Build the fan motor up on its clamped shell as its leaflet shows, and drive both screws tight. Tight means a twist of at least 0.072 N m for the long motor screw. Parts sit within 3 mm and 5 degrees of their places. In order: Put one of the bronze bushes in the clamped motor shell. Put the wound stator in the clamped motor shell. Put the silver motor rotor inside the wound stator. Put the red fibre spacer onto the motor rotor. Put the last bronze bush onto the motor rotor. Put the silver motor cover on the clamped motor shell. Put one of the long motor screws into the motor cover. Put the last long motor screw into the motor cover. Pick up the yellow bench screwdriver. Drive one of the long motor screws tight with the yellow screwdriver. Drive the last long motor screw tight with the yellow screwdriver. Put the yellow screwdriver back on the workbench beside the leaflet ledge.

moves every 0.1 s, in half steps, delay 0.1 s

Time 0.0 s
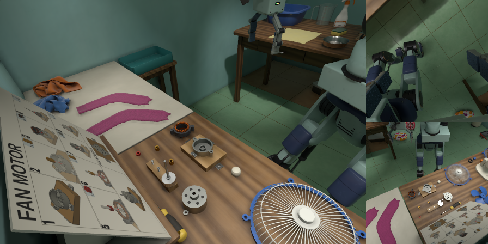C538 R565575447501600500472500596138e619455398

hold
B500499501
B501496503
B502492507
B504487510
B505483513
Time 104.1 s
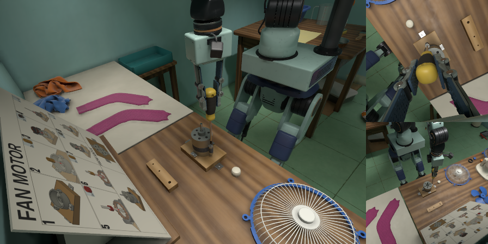C538 R508581374501600497412500453031e563460421

R502494492499380502500
R502496492499384502500
R502496492499384502500
R501496494500390500500
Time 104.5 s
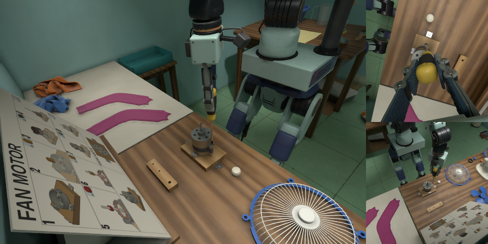C538 R509580372503600499481499402031e560460422

R500496496500430500500
R499498497500476500500
R500500500
hold
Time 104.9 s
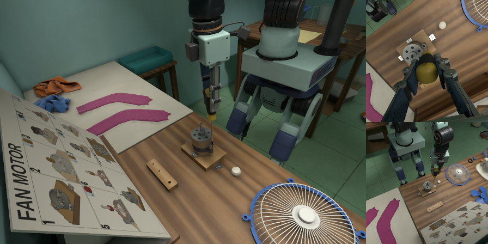C538 R509579371503600501534500406031e559460422

R501502503
R495508509
R491516516e498504492
R493520512
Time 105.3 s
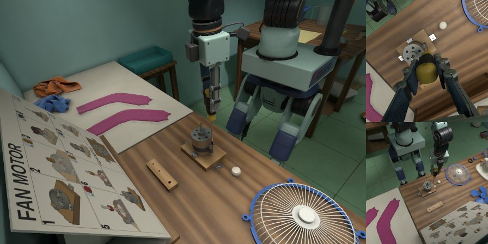C538 R508580372503600501534500406031e559460422

R498518503500508500500
R499512502500550500500
R501506503500594500500
R501506503500614500500
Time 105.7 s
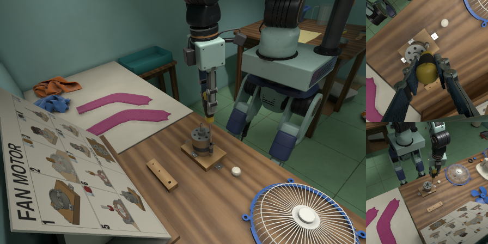C538 R507583373504600500519499402031e558461420

R502504501501618498500
R502504501501620498500
R503504502500620500500
R503504502500620500500e520498493
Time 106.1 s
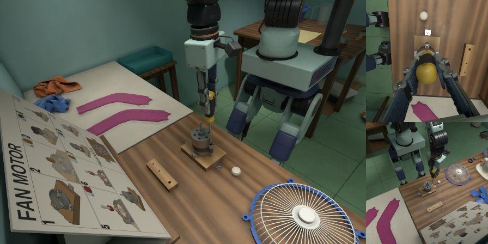C538 R507584374503600498437500422031e561461420

R502504501498618499500
R501504498499620497500
R501504498500618500500
R503504499500618500500e521502484
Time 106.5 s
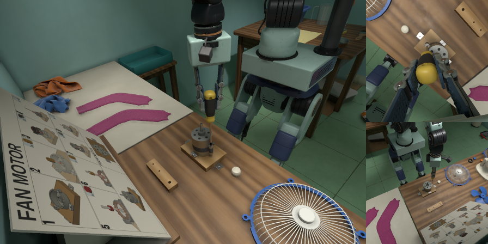C538 R508584375500600497400500501031e564460419

R501504498500618500500
R502504497500620500500
R502504497500620500500
R501504498500620500500
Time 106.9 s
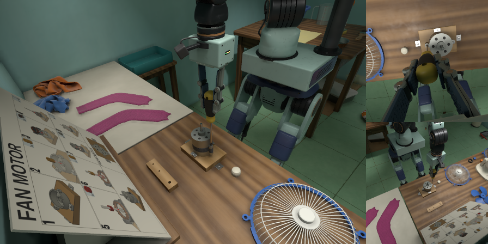C538 R509584374497600498438500578031e569461415

R499506497500618500500e522512464
R499506497500620500500
R499506497502620501500
R497506498502620501500
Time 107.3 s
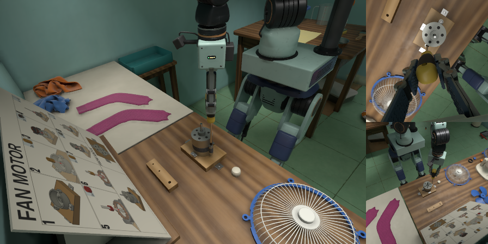C538 R509584374497600501522500598031e573463409

R497506498503620499500e524526449
R497506498503620499500
R498506499502610501500
R500506500502568501500e520520465
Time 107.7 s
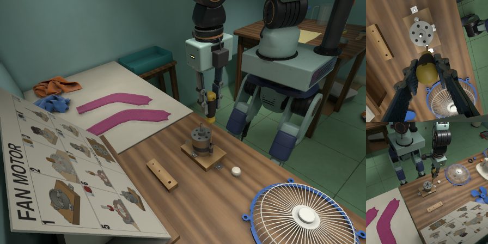C538 R508584373500600503590499543031e577467400

R501506498502524501500
hold
hold
R499498502
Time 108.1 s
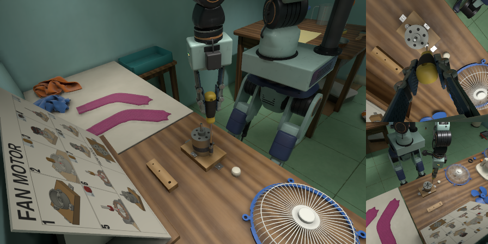C538 R508584373500600503599499514031e580470396

R499492502500492500500
R501490503500450500500
R503494502499406502500
R502498501499386502500
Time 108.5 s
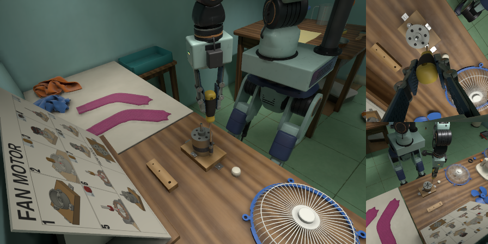C538 R508582373500600503596499530031e579468399

R502498501500384500500
R502498501500384500500
R501500503498384499500
R501500503498384499500
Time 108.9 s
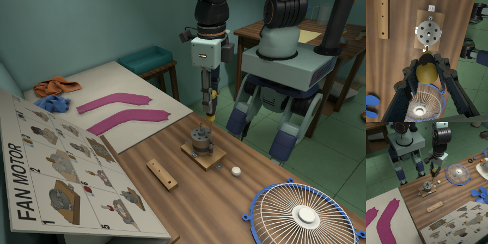C538 R508582374497600502538499592031e574463409

R501498503499382502500e484490528
R501498503499384502500
R499500502500384500500
R496500502502382501500
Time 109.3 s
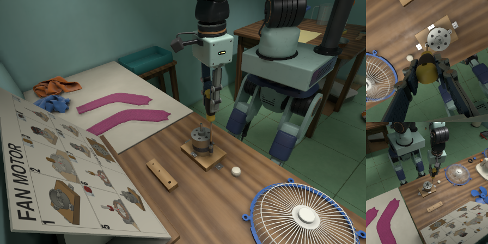C538 R509582374497600499452500588031e570460415

R497498501499382502500
R499498502499384502500
R497500501500384500500
R498500499500382500500
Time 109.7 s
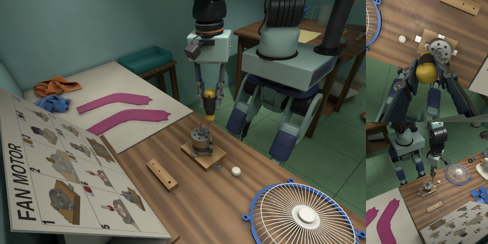C538 R508582375499600497402499518031e566460419

R498500499499380502500
R498498499499382502500e490504501
R497498498499384502500
R498500496500382500500
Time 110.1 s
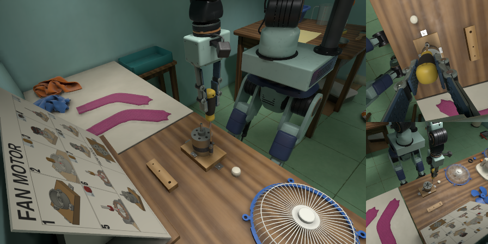C538 R508582374502600497425499434031e563460420

R499500497502382501500
R499500497499382502500
R499502497499390502500
R500508500500432500500
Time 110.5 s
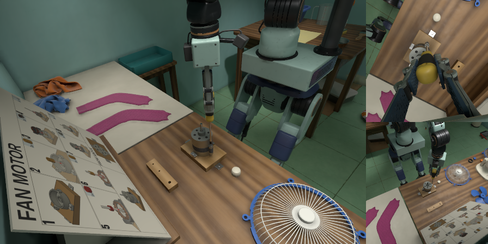C538 R507582373503600500504500400031e559460421

R500512500500482500500
R502510501500544500500
R501506503500592500500
R501504503500610500500e517500491
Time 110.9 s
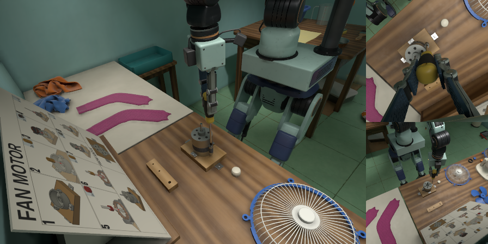C538 R507584374503600500519499402031e558461420

R501504503500614500500
R502504501500616500500
R502504501500616500500
R502504501501616498500
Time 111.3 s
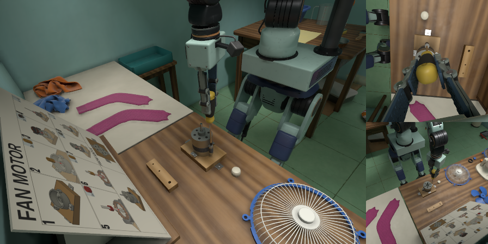C538 R508584374502600498440499420031e562461419

R500504500501616498500
R502504501500616500500e517500487
R502504501500614500500
R501504498500616500500
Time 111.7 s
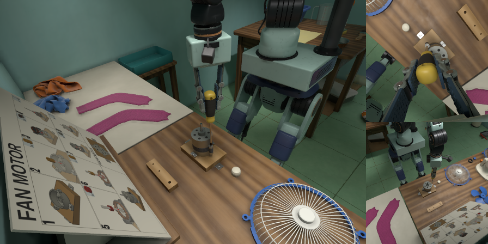C538 R508584374500600497400500493031e565460418

R501504498500616500500
R501504498500616500500e520506477
R501504498500616500500
R501504498500616500500
